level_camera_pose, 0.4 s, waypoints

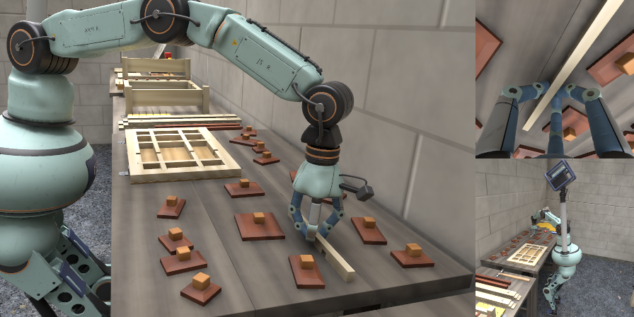R 159 370 674, 0 100 0, -96 0 -29, 8, tips 0 -18 145, 5 7 141, -6 7 141. Base. Camera 388, 1 32 95, 100 -4 0
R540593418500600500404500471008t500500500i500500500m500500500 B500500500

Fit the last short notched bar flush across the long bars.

R540588418500600500404500471004t500521488i483486487m517487487
